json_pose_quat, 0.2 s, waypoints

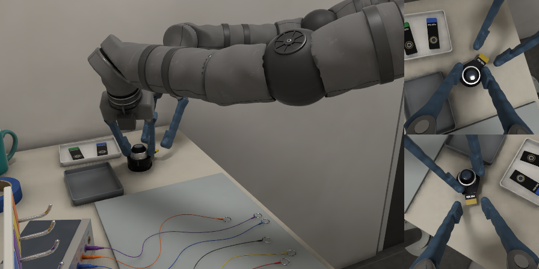R 721 -8 43, 12 52 -85, 97 -23 0, 41. L 738 57 49, 14 -48 -87, -96 -29 1, 38. Camera 347 811 415, 28 -88 -38, -96 -30 -3
{"right": {"position": [0.721, -0.008, 0.043], "rotation": [0.172, -0.755, -0.595, -0.217], "gripper": 0.041}, "left": {"position": [0.738, 0.057, 0.049], "rotation": [0.155, 0.776, -0.576, 0.204], "gripper": 0.038}}

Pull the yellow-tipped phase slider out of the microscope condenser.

{"right": {"position": [0.724, 0.003, 0.031], "rotation": [0.171, -0.755, -0.594, -0.217]}, "left": {"position": [0.738, 0.057, 0.050], "rotation": [0.155, 0.776, -0.577, 0.205], "gripper": 0.028}}
